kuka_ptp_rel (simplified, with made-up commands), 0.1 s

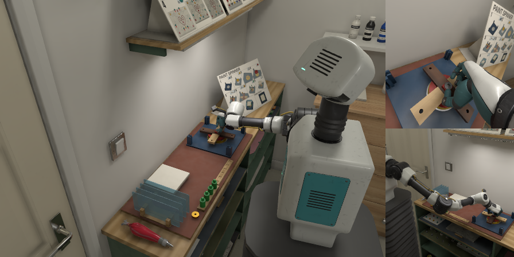R joints -3 58 71 28 -45 76, 399 -706 76, 28 6 -96, 34 -94 4, 18, tips 17 24 106, 17 70 108, 6 44 74, -10 41 63, -21 39 58. Torso joints 443. Base. Camera 118 659 970, 25 -81 -54, -96 -29 -1

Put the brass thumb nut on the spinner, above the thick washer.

PTP_REL {A1 -1.53, A2 1.89, A3 1.63, A4 1.12, A5 -0.40, A6 1.53}
GRIP(18.0)
SET_middle({middle_x 0.0, middle_y 0.1, middle_z 1.1})
SET_ring({ring_x 0.0, ring_y -0.1, ring_z 1.3})
